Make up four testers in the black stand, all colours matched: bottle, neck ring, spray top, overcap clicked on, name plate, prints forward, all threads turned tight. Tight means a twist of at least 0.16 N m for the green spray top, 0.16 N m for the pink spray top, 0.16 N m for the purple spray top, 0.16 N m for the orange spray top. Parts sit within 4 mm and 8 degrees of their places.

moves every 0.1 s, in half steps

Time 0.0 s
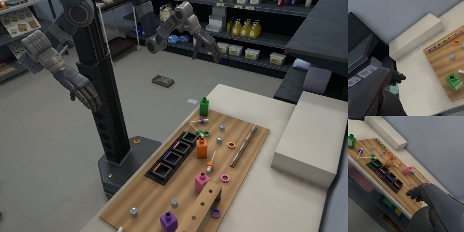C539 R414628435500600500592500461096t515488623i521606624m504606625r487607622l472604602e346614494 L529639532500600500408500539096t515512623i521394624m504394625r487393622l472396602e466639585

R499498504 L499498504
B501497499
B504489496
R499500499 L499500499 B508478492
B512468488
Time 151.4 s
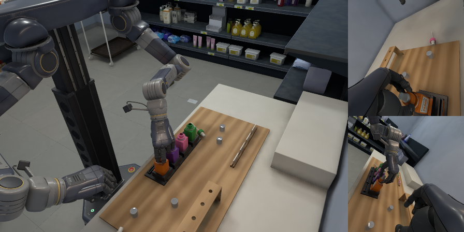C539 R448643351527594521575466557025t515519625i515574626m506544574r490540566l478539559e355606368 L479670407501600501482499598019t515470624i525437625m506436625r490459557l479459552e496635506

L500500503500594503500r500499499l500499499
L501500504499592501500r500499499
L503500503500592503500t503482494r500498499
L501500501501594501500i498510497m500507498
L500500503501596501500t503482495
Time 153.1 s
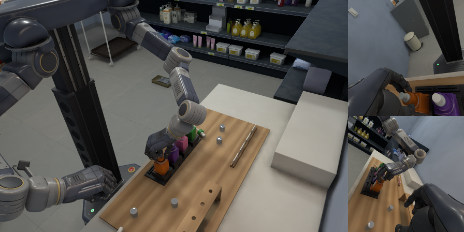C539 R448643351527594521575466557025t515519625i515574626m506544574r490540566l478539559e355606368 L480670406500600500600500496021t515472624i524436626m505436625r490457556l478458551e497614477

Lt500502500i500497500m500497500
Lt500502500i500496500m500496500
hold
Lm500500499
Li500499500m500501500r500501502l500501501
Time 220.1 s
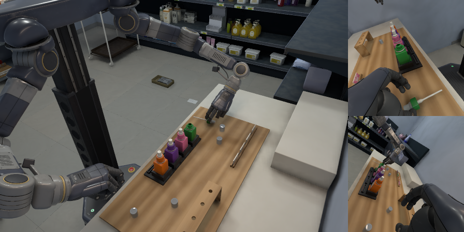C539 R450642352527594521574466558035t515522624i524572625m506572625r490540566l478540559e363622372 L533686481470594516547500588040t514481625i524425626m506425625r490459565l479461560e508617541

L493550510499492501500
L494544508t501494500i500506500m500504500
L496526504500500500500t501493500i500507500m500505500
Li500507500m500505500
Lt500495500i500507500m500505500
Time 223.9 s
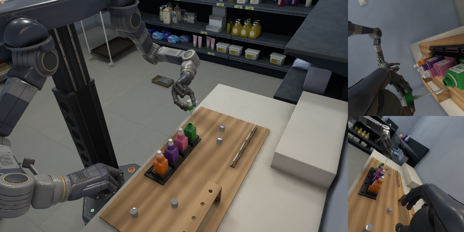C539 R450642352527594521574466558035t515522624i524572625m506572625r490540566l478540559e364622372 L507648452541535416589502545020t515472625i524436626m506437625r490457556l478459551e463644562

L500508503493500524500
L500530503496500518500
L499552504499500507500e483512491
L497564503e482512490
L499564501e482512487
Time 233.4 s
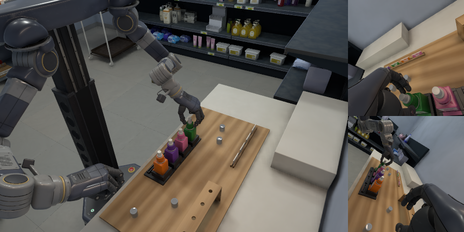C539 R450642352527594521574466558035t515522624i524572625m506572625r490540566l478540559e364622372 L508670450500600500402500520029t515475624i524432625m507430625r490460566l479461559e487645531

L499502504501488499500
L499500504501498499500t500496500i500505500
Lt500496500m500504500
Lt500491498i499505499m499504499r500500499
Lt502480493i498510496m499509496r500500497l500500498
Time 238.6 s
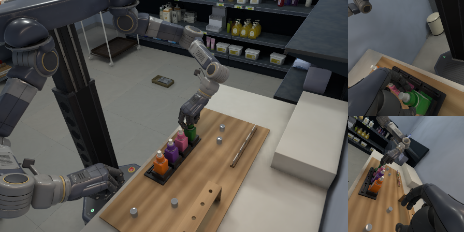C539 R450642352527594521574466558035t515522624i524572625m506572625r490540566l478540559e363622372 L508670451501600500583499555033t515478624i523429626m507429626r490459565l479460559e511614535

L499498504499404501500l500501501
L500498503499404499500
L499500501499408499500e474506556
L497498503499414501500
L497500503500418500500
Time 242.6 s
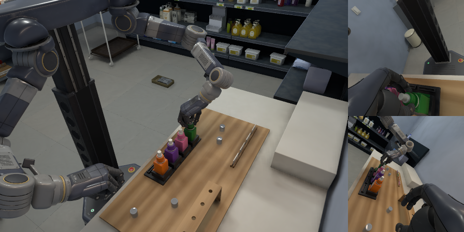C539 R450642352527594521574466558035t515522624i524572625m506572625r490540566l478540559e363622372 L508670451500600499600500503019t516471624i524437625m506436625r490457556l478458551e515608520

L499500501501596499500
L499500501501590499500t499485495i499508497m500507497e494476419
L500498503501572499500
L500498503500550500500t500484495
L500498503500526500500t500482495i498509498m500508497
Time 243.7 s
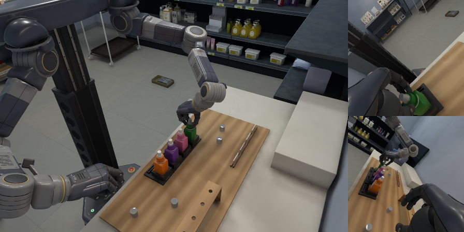C539 R450642352527594521574466558035t515522624i524572625m506572625r490540566l478540559e363622372 L508670450500600500574500432021t515472624i524437626m506436626r490457556l478458551e514603502

Lt500502500i500498500m500498500
Lt500503500i500497500m500496500
hold
Lt500501500
hold
L499500504500494500500t500502500i500496500m500497500r500502503l501502503
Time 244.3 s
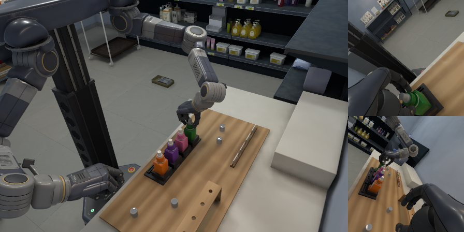C539 R450642352527594521574466558035t515522624i524572625m506572625r490540566l478540559e363622372 L508670450500600499574500432027t515475624i524433626m506432626r490457556l478458551e514603502

L499500504500476500500t500503500i500495500r500501503l500501503
L500500503500452500500r500502506l500501504e504510530
L500500503500428500500r500501503l500501502
L499500504500412500500r500500502l501502504e507520569
L499498504499404499500r500500502
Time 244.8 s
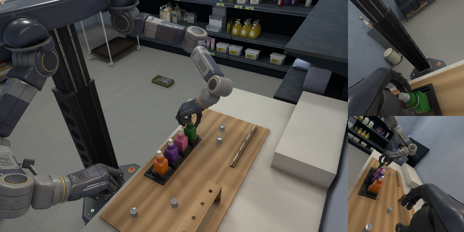C539 R450642352527594521574466558035t515522624i524572625m506572625r490540566l478540559e363622372 L508671450500600500598500479034t515478624i524429626m506429626r490459562l478460556e515606513

L499498504499402499500l501501504e497524593
L499498504499404501500r500500502l501500502
L499500504499404501500r500500502e482524593
L499500501499404499500
L499498501499404499500
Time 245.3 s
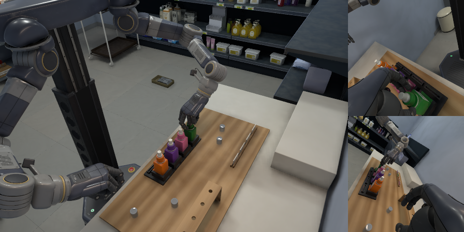C539 R450642352527594521574466558035t515522624i524572625m506572625r490540566l478540559e363622372 L508671451501600500581499558034t515478624i524429626m506429626r490459565l479461559e511613539

L499498501500406500500r500501501e474508573
L497500503499408501500
L497500503497414500500e469522545
L497498503500418500500e466540528
L499498501500418500500
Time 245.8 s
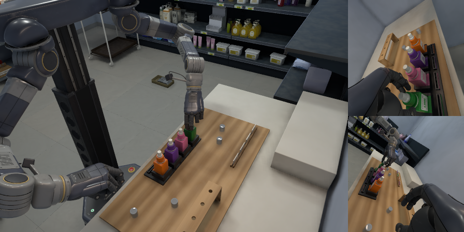C539 R450642352527594521574466558035t515522624i524572625m506572625r490540566l478540559e364622372 L508671451500600501501499600034t515478624i524429626m506429626r490460566l479461559e502619554

L499500501500416500500
L499500501501414499500
L501500501501408499500
L501500501501404499500
L501500501501402499500
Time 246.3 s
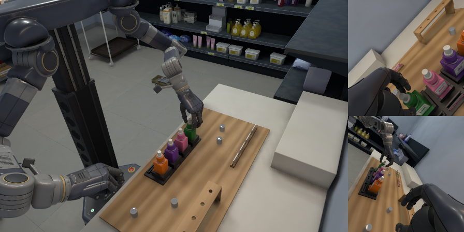C539 R450642352527594521574466558035t515522624i524572625m506572625r490540566l478540559e364622372 L508670450500600500426500567034t515478624i524429626m506429626r490460566l479461559e492636545

L499500501501410499500t500498500i500502500m500502500
L497502503501430499500t501492499i499504499m500504499r500500499l500500499e491524428
L497502506503454500500t500495500i500506500m500506500r500499500l500500501
L500502506503480500500t500496500m500505500r500500501
Lt499497500i500504500m500505500r500500501l500500501
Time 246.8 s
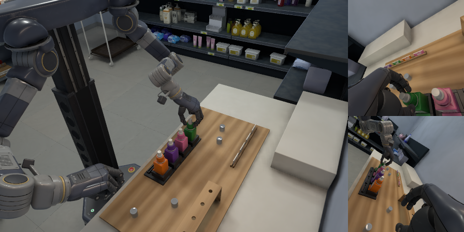C539 R450642352527594521574466558035t515522624i524572625m506572625r490540566l478540559e364622372 L508670450500600500402500518024t515473624i524433625m506433625r490460566l479461560e489643530

Lt500497499i500502499m500502499
Lt501485496i499507498m500507497r500500497l500500498
Lt503474490i498512496m499512494l501500497
L499500501500508500500t503471489i498514496m499514494r500500497
L499500501500528500500t503472489i498515495m499515494r500500497l501499497
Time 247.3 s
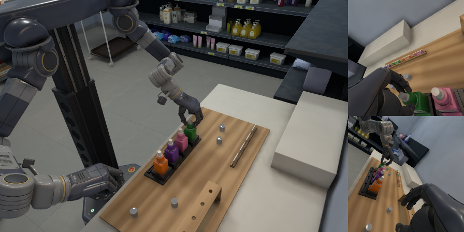C539 R450642352527594521574466558035t515522624i524572625m506572625r490540566l478540559e364622372 L508671450500600501402500520018t516469623i524436625m506436625r490460564l479461558e489643530

L499498504500554500500r500500497
L500498506500578500500t502474490i498514496m500513495r500500497l501500498e516466576
L499500504500592500500t501476491i498512496m500511495r500500497l500500498
L499500504499596501500t500478492i498511496m500510496l500500498
L499500504500596503500t500479493i498510497m500509496r500499497l500500498e543420558
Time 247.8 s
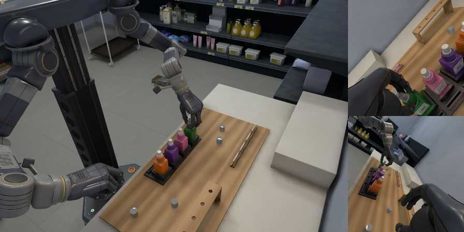C539 R450642352527594521574466558035t515522624i524572625m506572625r490540566l478540559e364622372 L508671451501600501440500580018t517470624i524436625m505437625r490460559l479460554e493633549

L500500503500592503500t500480493l500499498
L500500503499588501500t499481494m500509497
L500500503499586501500i499510497r500499499l500499499
L500500503499584501500m500508497l500499499
L501500501500588500500i499509497r499499499
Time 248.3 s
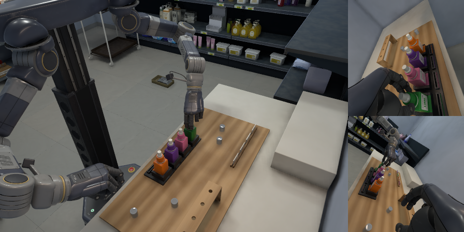C539 R450642352527594521574466558035t515522624i524572625m506572625r490540566l478540559e364622372 L508671451501600500520499598019t516470624i524436625m505436625r490459557l478459552e505615552

L501500501501596501500
L499500501501598501500
L499498501500598500500t500482494r500499499
L499498501501598501500e528478405
L499498501501598501500
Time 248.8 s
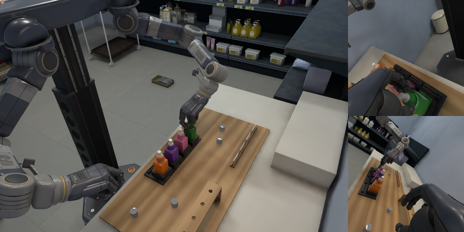C539 R450642352527594521574466558035t515522624i524572625m506572625r490540566l478540559e364622372 L508671451501600500590500544019t516470624i524436625m506436625r490458556l478459551e513612532

L499498501500598500500e515472398
L499498501500598500500
L499498501500596500500e501470404
L499500501500594500500
L500500503501578499500
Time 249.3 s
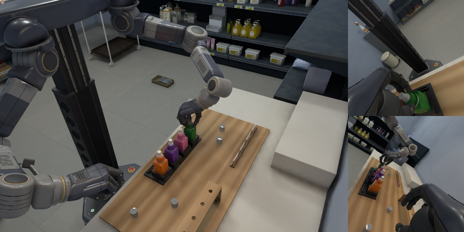C539 R450642352527594521574466558035t515522624i524572625m506572625r490540566l478540559e363622372 L508671450499600499589500455019t517470624i524436625m505437625r490457556l478459551e515605508

L500498503501558499500t497481493i498510497
L501498504500532500500t495480493i498511497
Lt494479493m501507497e500488489
Lt493479492i499512496m501508497
hold
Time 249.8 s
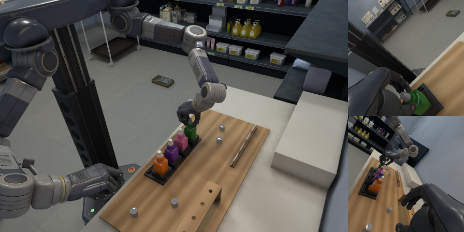C539 R450642352527594521574466558035t515522624i524572625m506572625r490540566l478540559e363622372 L508671450499600500574500433018t520470624i523435625m505438625r490457556l478459551e514602502

L499500504t496484495i499510497m501506498
Lt497494498i499504499m500502499
Lt500501500i500499500m500499500
Lt499502500i500498500m500498500
Lt499503500i500497500m500496500
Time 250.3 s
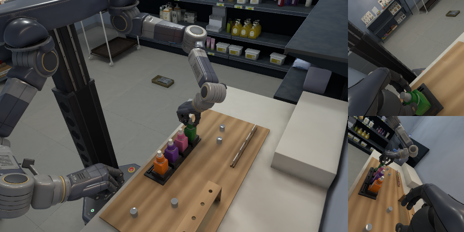C539 R450642352527594521574466558035t515522624i524572625m506572625r490540566l478540559e363622372 L508671451499600500574500433022t521472624i523433625m505437625r490457556l478459551e514602502

Lt499502500
Lt499503500i500497500m500496500
L500498503499482499500t497504500m500495500r500500503l500500503
L499498504499458499500t496503500r500501504l500501503
L500500506500434500500t496502500i500499500m501497500r500502507l501502506
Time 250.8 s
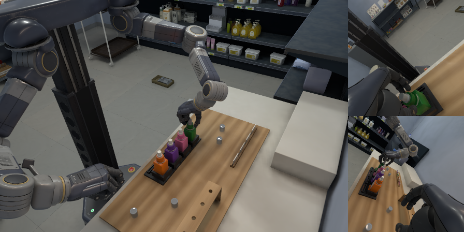C539 R450642352527594521574466558035t515522624i524572625m506572625r490540566l478540559e363622372 L508671451500600499580500440031t519476624i523430625m505431625r490458557l478459553e514604505

L500500506500414500500r500501504e505524568
L499500504499402501500r500500504l500500503
L497498503497400500500r500500502l500500502e498526592
L497498503499402499500m500500501r500500502
L497500503500402500500r500500502e484524595
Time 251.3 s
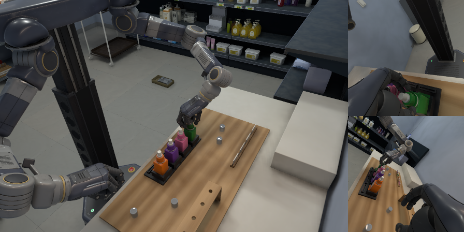C539 R450642352527594521574466558035t515522624i524572625m506572625r490540566l478540559e363622372 L508671451501600500595499530033t516477624i523429625m506429625r490459564l478461558e514611528

L497500503499402501500l501500501
L497500503500402500500r500501501e471518587
L499498501500404500500
L499498501499410499500i501501500m500502500
L499498501499424499500t500498500i500501500m500502499e483498545
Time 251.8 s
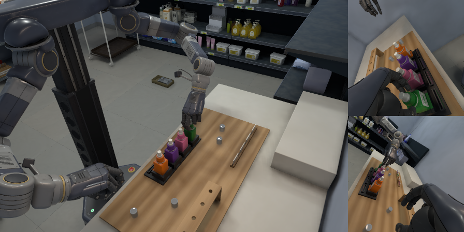C539 R450642352527594521574466558035t515522624i524572625m506572625r490540566l478540559e363622372 L508671451501600501534499594033t516477624i523429625m506429626r490460566l479461559e506615550

L497500500499440501500t499500500i501500500m500501499
L497500500499462501500t499492500i500508500m500505500
Lt499491500i500510500m500506500
Lt500498500i499501500m500501500
Lt502488496i499504498m500506497r500500498l500500498
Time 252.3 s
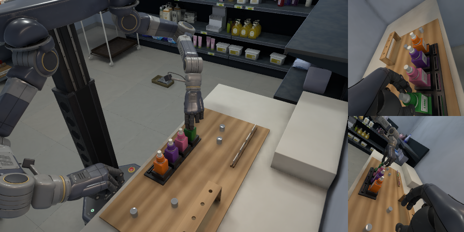C539 R450642352527594521574466558035t515522624i524572625m506572625r490540566l478540559e364622372 L508671450501600500504500600022t515472625i524435626m506434625r490460566l479461559e504615554

Lt503475491i498510496m499511495r500500497
Lt503470488i498515495m499514494r500500497l500500497
L499500504500514500500t503473489r500500497
L499500504500536500500t503473489i498516495m500515494r500500497l501499498
L500498503501560499500t502473489r500500497l501499498
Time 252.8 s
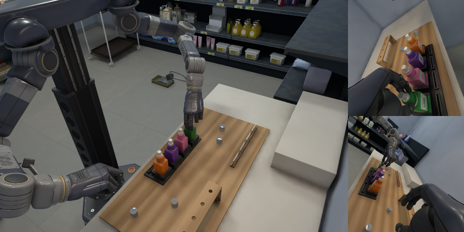C539 R450642352527594521574466558035t515522624i524572625m506572625r490540566l478540559e364622372 L508671451501600500517500598018t517469623i523435625m505436624r490460562l479460556e505615553

L500498503500580500500t500473489m500513495r500500497l500499498
L500498503500580500500t497472489l500500498e526492444
L499498501500566500500t494472489m501511496r500499497l500500498
L497498503500544500500
L496498504500522500500t489474489i498518494l500499498
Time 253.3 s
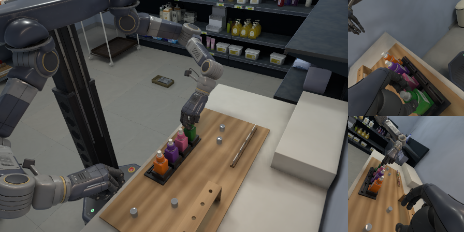C539 R450643352527594521574466558035t515522624i524572625m506572625r490540566l478540559e363622372 L508671450501600499571500571016t526468623i523434625m505439624r490459558l479460553e510613541

Lt486474489i498517494m501508497r500499499
Lt485475489m501507497
Lt484475489r499499499
L496498504t495488496i499509497m501503498
Lt501500500i500501500m500501500r500501500
